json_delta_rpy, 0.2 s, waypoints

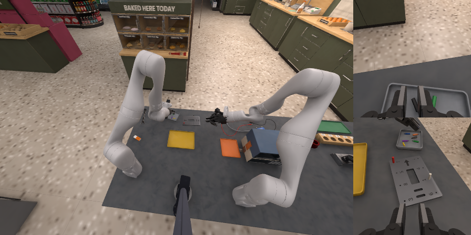R 516 -105 89, 13 80 -58, 99 -13 5, 17. L 565 228 57, 74 -3 -67, -6 -100 -2, 14. Camera -86 17 820, 61 14 -78, 22 -98 0

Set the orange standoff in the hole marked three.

{"right": {"position": {"x": 2.6, "y": -5.8, "z": -1.2}, "rotation": {"roll": 1.4, "pitch": 2.9, "yaw": -0.5}}, "left": {"position": {"x": 0.4, "y": 6.9, "z": -3.8}, "rotation": {"roll": -0.7, "pitch": 1.4, "yaw": 9.0}}}
